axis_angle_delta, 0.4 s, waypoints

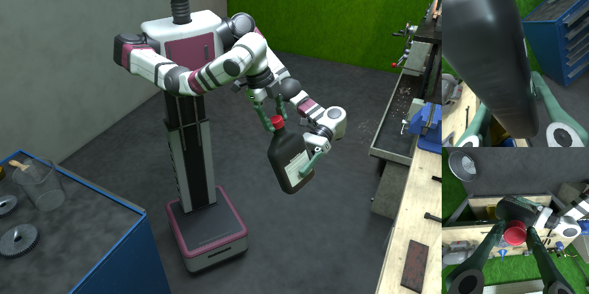R 564 81 1261, 22 27 -94, -35 92 18, 37. L 602 136 1092, 32 -88 -36, -93 -23 -29, 55. Camera 1186 -319 1789, -72 27 -64, 40 92 -5

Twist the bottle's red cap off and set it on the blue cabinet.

right position: 1.3 -4.8 0.0; rotation: 0.38 0.25 -0.89 11.2; gripper: 0.1
left position: -0.2 0.0 0.2; rotation: -0.62 -0.78 -0.09 0.2; gripper: 4.6
